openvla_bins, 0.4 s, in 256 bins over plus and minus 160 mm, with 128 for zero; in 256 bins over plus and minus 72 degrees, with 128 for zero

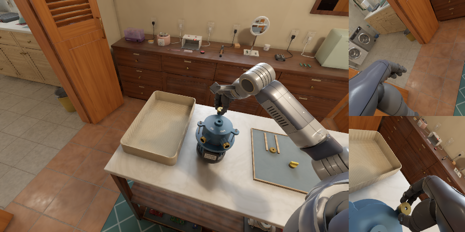R 188 -29 656, -1 72 70, -16 -69 71, 19, tips 13 28 124, 23 60 126, 6 63 125, -10 43 56, -22 42 51. L -493 108 365, -1 71 70, 53 60 -60, 96, tips 15 12 123, 21 -106 124, 4 -106 125, -13 -107 122, -28 -104 102. Base. Head -12 45. Camera 645, 1 -71 -70

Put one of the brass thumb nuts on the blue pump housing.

129 127 129 127 184 184 13 129 127 128 128 128 128 128 128 128 128 128 128 128 128 128 128 128 128 128 128 128 255 128 128 128 128 128 128 128 128 128 128 128 128 128 128 128 128 128 128 128 128
